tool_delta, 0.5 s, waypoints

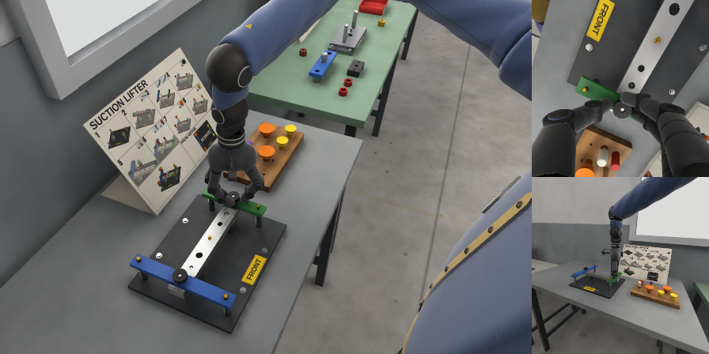R -77 753 688, -2 100 -1, -100 -2 0, 22, tips 0 -26 175, 15 9 174, -15 29 178. Base. Camera 856, 0 71 71, 100 0 0

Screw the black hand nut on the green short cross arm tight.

R493501500500500501516t500494502i500520504m500500500 B500500499
